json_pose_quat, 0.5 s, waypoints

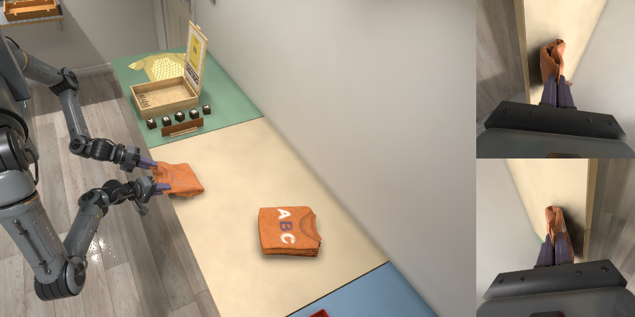R 411 -80 884, 85 11 -51, -52 2 -86, 8. L 408 49 892, 81 -31 -50, 52 -3 86, 7. Base. Camera 223 -883 1861, 38 59 -71, 87 -49 5
{"right": {"position": [0.411, -0.080, 0.884], "rotation": [0.386, -0.627, 0.602, -0.309], "gripper": 0.008}, "left": {"position": [0.408, 0.049, 0.892], "rotation": [0.432, 0.671, 0.548, 0.251], "gripper": 0.007}, "base": [0.000, 0.000, 0.000]}

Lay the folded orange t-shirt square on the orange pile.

{"right": {"position": [0.481, -0.084, 0.942], "rotation": [0.199, -0.682, 0.696, -0.102], "gripper": 0.005}, "left": {"position": [0.483, 0.045, 0.953], "rotation": [0.242, 0.723, 0.645, 0.050], "gripper": 0.006}}
